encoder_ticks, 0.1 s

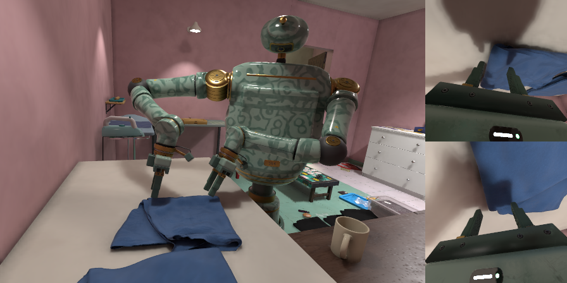R joints 50 84 -75 130 75 -84 148, 333 -396 898, 18 -16 -97, 93 36 11, 63. L joints 60 -14 -99 95 59 -93 70, 275 -221 893, 29 -39 -88, 92 38 13, 50. Torso joints 370. Base. Camera 976 -157 1227, -97 -9 -22, -11 99 7
2614,2999,1192,3524,2903,1088,3737,63,2729,1890,926,3125,2721,989,2848,50,370,0,0,2048

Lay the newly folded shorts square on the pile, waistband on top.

2597,2992,1183,3511,2873,1110,3736,63,2717,1890,916,3111,2703,1008,2840,50,370,0,0,2048
